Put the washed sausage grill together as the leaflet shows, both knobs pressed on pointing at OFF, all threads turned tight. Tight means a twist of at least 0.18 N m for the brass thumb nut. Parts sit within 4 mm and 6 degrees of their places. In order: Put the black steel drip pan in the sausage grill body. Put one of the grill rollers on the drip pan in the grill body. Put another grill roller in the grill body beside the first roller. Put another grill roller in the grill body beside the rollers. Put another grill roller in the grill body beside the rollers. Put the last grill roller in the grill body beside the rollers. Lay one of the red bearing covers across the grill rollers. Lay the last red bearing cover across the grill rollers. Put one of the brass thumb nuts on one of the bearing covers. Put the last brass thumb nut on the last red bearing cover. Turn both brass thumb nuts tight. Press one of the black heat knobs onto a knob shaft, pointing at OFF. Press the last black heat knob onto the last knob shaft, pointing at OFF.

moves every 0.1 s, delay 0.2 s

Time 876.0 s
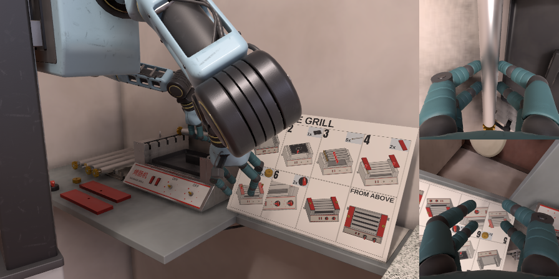C514 R517575447527589537408513536036t519474631i519526631m481526631r481474631e512514351 L497573556537582544448557437019t519518630i519483631m481483631r481518630e404507548

L499513499
L499509499500500500500
hold
hold
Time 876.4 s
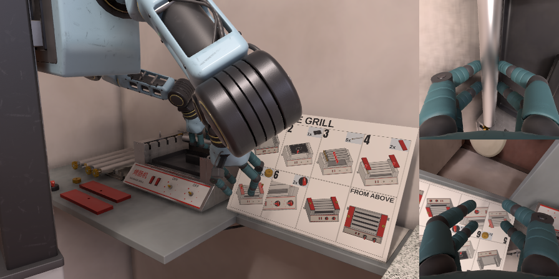C514 R517575447527589537408513536036t519474631i519526631m481526631r481474631e512514351 L497579556536582545448558437019t519518629i519483631m481483631r481518630e406510546

Lt500478490i500535478m500535478
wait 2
Lt500489496i500520491m500520491r500480492
Lt500499500i500500501m500500501r500499500
Lt500502500i500498500m500498500r500502500
Lt500502500r500502500
Li500500499m500500499
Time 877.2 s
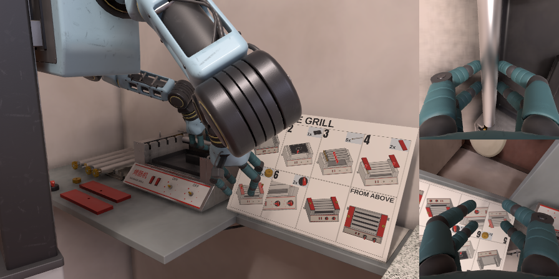C514 R517575447527589537408513536036t519474631i519526631m481526631r481474631e512514351 L497579556536582545448558437020t519519630i519482631m481482631r481519630e406511546

hold
L496494496
L491483491
L486474487499498500500
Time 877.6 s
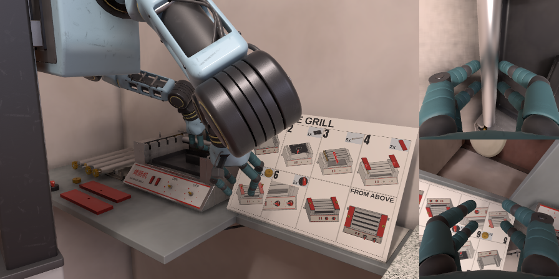C514 R517575447527589537408513536036t519474631i519526631m481526631r481474631e512514351 L497579556536582545448558437024t519521630i519480631m481480631r481521631e406511546

L483470487496493500500i500498500m500498500r500501500e490488507
L476468490493486499500t500501501e488485508
L466463495490477499500m500497500r500502500
L454459501488469499500t500502501i500498500
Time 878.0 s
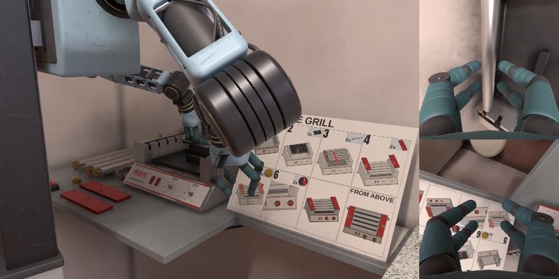C514 R517575447527589537408513536036t519474631i519526631m481526631r481474631e512514351 L493571552535583544451556434025t519521630i519480631m481480631r481521631e403508548

L443458507486464500500
L436462512486461499500
L431467516486459499500
L428477519486459498500
